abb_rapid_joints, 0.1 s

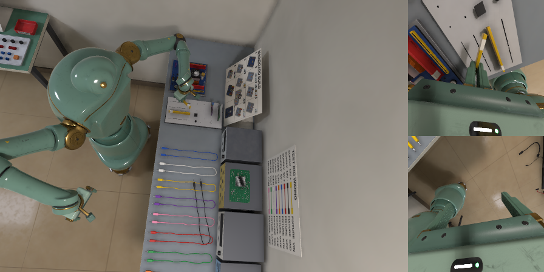R joints 38 143 -29 124 159 -84 25, 300 -458 276, 0 0 -100, 0 -100 0, 110. L joints 68 61 -57 129 123 -126 88, 410 263 89, 1 -1 -100, -33 -94 0, 5. Torso joints 231. Base. Camera 630 -348 1371, -1 34 -94, 90 41 14
T_ROB_R: MoveAbsJ [37.8,143.2,-29.4,124.2,158.5,-84.5,25.2], vmax, fine, tool0;
T_ROB_R: g_MoveTo 110.0;
T_ROB_L: MoveAbsJ [68.2,60.8,-56.6,129.1,123.2,-126.4,87.7], vmax, fine, tool0;
T_ROB_L: g_MoveTo 4.9;
Set_torso [231.2];
Set_base [0.0,0.0,0.0];

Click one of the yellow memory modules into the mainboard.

T_ROB_R: MoveAbsJ [37.5,143.0,-29.4,124.3,158.2,-84.2,25.3], vmax, fine, tool0;
T_ROB_L: MoveAbsJ [63.2,61.9,-49.7,127.8,125.4,-129.7,65.2], vmax, fine, tool0;
T_ROB_L: g_MoveTo 0.0;
Set_torso [232.9];
Set_base [0.0,0.1,0.0];
